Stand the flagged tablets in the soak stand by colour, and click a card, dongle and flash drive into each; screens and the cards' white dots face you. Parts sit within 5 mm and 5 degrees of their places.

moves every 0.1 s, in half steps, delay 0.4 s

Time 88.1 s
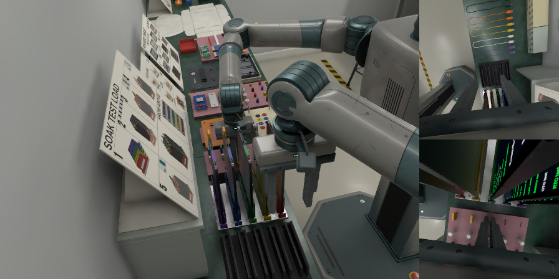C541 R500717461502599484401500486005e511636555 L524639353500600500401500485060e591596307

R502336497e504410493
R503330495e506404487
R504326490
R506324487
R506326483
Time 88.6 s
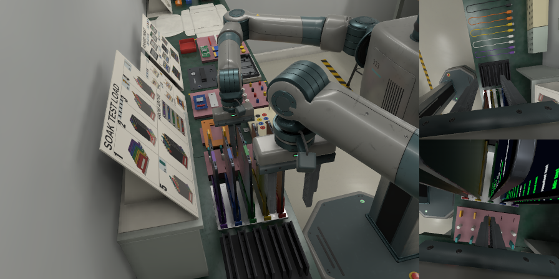C541 R500700461502599484401500486005e511627556 L524639353500600500401500485060e591597307

R508336472e508412458
R511356457e504418441
R513398430e496436420
R515444408e487460404
R516488404e483482407
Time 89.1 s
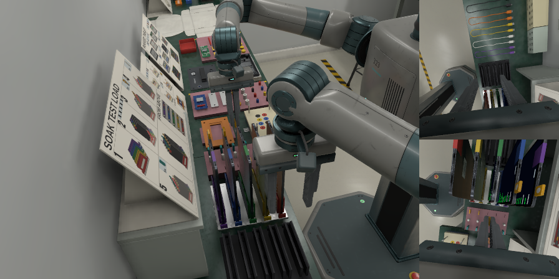C541 R500666459502599484401500486005e513608553 L524639353500600500401500485060e591596307

R515514417
R511518445
hold
hold
hold
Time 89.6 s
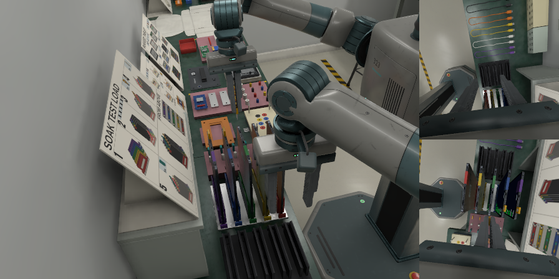C541 R503647445503599485401500485005e512596538 L524639353500600500401500485060e591596307

hold
hold
R501504503
R502508504
R502516504
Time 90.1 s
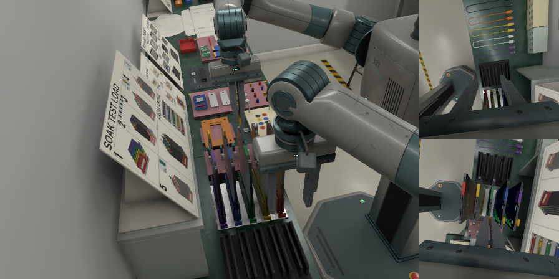C541 R504649438502599484401500486005e511596532 L524639353500600500401500485060e591596307

R502520504
R502518504
R501510503
hold
hold
hold
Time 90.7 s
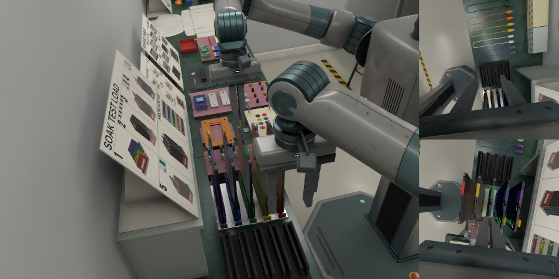C541 R504652438502599484401500486005e510597532 L524639353500600500401500485060e591596307

R503510502
R503522502
R503532502
R501534503
R501526503
